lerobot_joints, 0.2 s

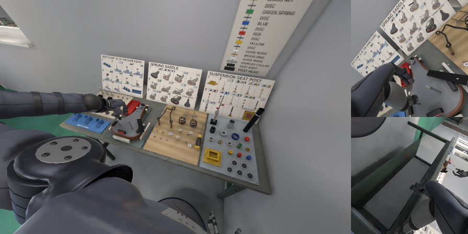R joints -50 12 -5 100 125 -31 135, 229 -164 703, 95 -2 -30, -5 98 -22, 96, tips 15 -12 123, 21 106 124, 4 106 125, -13 107 122, -28 104 102. L joints 56 114 -88 123 41 -30 57, 343 540 949, 2 11 -99, -96 -26 -4, 30, tips 15 -24 125, 24 -67 126, 6 -70 125, -10 -40 66, -21 -39 60. Torso joints 739. Head 32 49. Camera 116 41 1448, 56 35 -75, 52 -85 0
{"right_j1.pos": -50.0, "right_j2.pos": 11.9, "right_j3.pos": -5.0, "right_j4.pos": 99.7, "right_j5.pos": 125.2, "right_j6.pos": -31.1, "right_j7.pos": 134.7, "right_grip.pos": 100, "right_thumb_x.pos": 15.0, "right_thumb_y.pos": -12.1, "right_thumb_z.pos": 123.1, "right_index_x.pos": 21.1, "right_index_y.pos": 105.7, "right_index_z.pos": 124.2, "right_middle_x.pos": 4.0, "right_middle_y.pos": 106.3, "right_middle_z.pos": 125.3, "right_ring_x.pos": -12.5, "right_ring_y.pos": 106.7, "right_ring_z.pos": 121.6, "right_little_x.pos": -28.1, "right_little_y.pos": 104.4, "right_little_z.pos": 102.2, "left_j1.pos": 55.9, "left_j2.pos": 113.9, "left_j3.pos": -88.0, "left_j4.pos": 123.0, "left_j5.pos": 41.5, "left_j6.pos": -30.4, "left_j7.pos": 56.9, "left_grip.pos": 31, "left_thumb_x.pos": 15.3, "left_thumb_y.pos": -23.9, "left_thumb_z.pos": 124.5, "left_index_x.pos": 23.9, "left_index_y.pos": -67.0, "left_index_z.pos": 125.7, "left_middle_x.pos": 6.5, "left_middle_y.pos": -70.0, "left_middle_z.pos": 125.3, "left_ring_x.pos": -10.1, "left_ring_y.pos": -39.8, "left_ring_z.pos": 65.8, "left_little_x.pos": -21.3, "left_little_y.pos": -38.7, "left_little_z.pos": 59.7, "t1.pos": 739.0, "pan.pos": 31.6, "tilt.pos": 48.7}

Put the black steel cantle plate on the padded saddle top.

{"right_j1.pos": -50.0, "right_j2.pos": 12.0, "right_j3.pos": -5.1, "right_j4.pos": 99.7, "right_j5.pos": 125.1, "right_j6.pos": -31.0, "right_j7.pos": 134.8, "right_grip.pos": 100, "right_thumb_x.pos": 14.9, "right_thumb_y.pos": -12.0, "right_thumb_z.pos": 123.1, "right_index_x.pos": 21.1, "right_index_y.pos": 105.6, "right_index_z.pos": 124.2, "right_middle_x.pos": 3.9, "right_middle_y.pos": 106.3, "right_middle_z.pos": 125.3, "right_ring_x.pos": -12.6, "right_ring_y.pos": 106.7, "right_ring_z.pos": 121.6, "right_little_x.pos": -28.2, "right_little_y.pos": 104.3, "right_little_z.pos": 102.2, "left_j1.pos": 44.7, "left_j2.pos": 109.9, "left_j3.pos": -75.4, "left_j4.pos": 115.5, "left_j5.pos": 64.4, "left_j6.pos": -25.5, "left_j7.pos": 32.9, "left_grip.pos": 39, "left_thumb_x.pos": 15.3, "left_thumb_y.pos": -20.4, "left_thumb_z.pos": 124.4, "left_index_x.pos": 24.0, "left_index_y.pos": -73.7, "left_index_z.pos": 125.8, "left_middle_x.pos": 6.4, "left_middle_y.pos": -73.0, "left_middle_z.pos": 125.2, "left_ring_x.pos": -10.2, "left_ring_y.pos": -39.7, "left_ring_z.pos": 65.9, "left_little_x.pos": -21.0, "left_little_y.pos": -38.7, "left_little_z.pos": 59.7, "t1.pos": 738.9, "pan.pos": 31.6, "tilt.pos": 48.7}
